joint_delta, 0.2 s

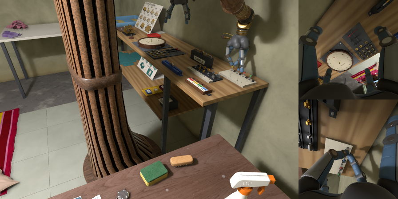R joints 21 36 -57 48 31 -72 53, 725 -196 966, 0 0 -100, 84 -54 0, 0, tips 0 -10 179, 138 0 164, 0 10 179, -137 0 165. L joints -38 35 73 89 -34 -98 53, 663 337 1144, 0 0 -100, 0 -100 0, 195, tips 0 110 179, 110 0 179, 0 -110 179, -110 0 179. Torso joints 785. Base. Camera -324 -927 1447, 42 72 -55, 87 -50 0

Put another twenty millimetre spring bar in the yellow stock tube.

R501499500502499500500503t500499500i499500500m500501500r499500499 L500500500500500500500500 B500500500
